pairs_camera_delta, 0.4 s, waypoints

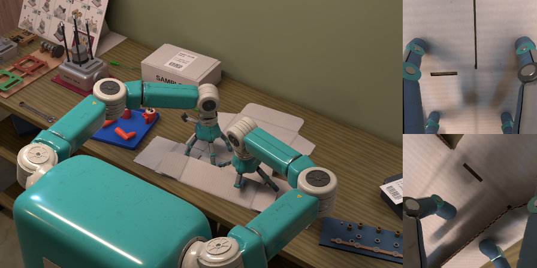R 139 133 1794, 12 64 76, -54 69 -49, 40, tips 0 -29 111, 95 0 110, 0 24 102, -95 0 110. L 22 58 1920, 1 77 64, -22 -62 75, 126, tips 0 73 123, 71 0 124, 0 -71 124, -72 0 123. Base. Camera 1296, -1 -76 -64

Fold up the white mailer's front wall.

R: position x=+4 y=+6 z=+13 rotation rx=-0.1 ry=+0.8 rz=+0.0 grip=+21 thumb thumb_x=+0 thumb_y=-6 thumb_z=+6 index index_x=+2 index_y=+0 index_z=-2 middle middle_x=+0 middle_y=+17 middle_z=+23 ring ring_x=-2 ring_y=+0 ring_z=-1 | L: position x=+0 y=+13 z=+10 rotation rx=-0.4 ry=+1.0 rz=-0.1 grip=-11 thumb thumb_x=+0 thumb_y=-5 thumb_z=+2 index index_x=-9 index_y=+0 index_z=+3 middle middle_x=+0 middle_y=+0 middle_z=-1 ring ring_x=+4 ring_y=+0 ring_z=+1 | base forward=+0 left=+0 turn_left=+0.0
